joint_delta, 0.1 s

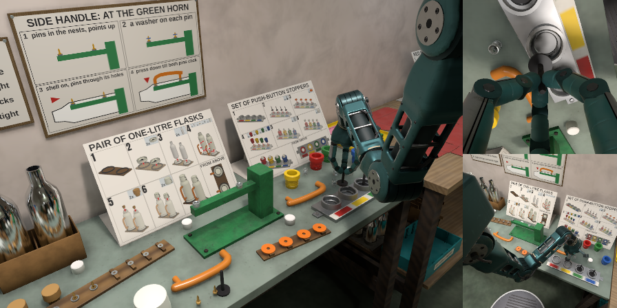R joints 41 12 105 -16 -80 -157, 378 -298 847, 1 1 -100, -40 91 0, 3, tips 0 -8 152, 10 6 152, -8 4 152. Torso joints 684. Base. Camera -46 627 1391, 63 -64 -44, -73 -68 -5

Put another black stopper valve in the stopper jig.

R520490498499511494497t500508496i489493493m511494494
